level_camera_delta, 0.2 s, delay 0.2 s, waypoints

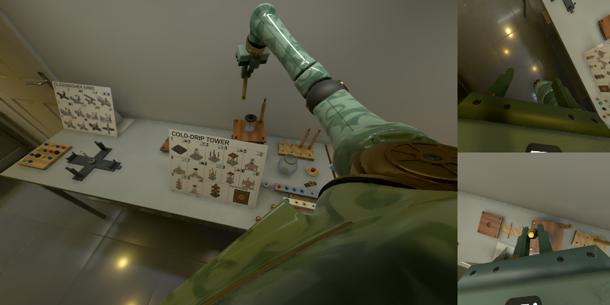R 73 269 674, -14 89 44, 96 1 28, 16. L -497 191 -68, -22 93 30, 81 0 58, 78. Base. Head -36 49. Camera 692, 0 75 66, 100 0 0

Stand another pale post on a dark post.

R473565528501495500484 L500500500500500500500 B500500500
